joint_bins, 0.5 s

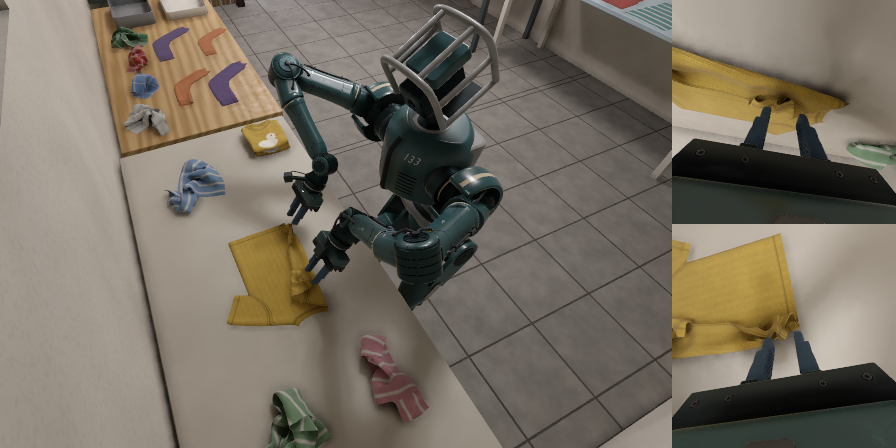R joints 117 29 -129 135 -126 66 -64, 401 -117 915, 54 0 -84, 0 -100 0, 29. L joints 115 28 -128 130 52 -66 115, 432 106 918, 59 0 -81, -1 100 0, 36. Torso joints 368. Base. Camera 651 683 1879, -29 -57 -77, -90 44 1

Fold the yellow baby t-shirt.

114 122 121 129 94 141 149 66 106 125 127 127 90 109 143 84 127 128 128 128
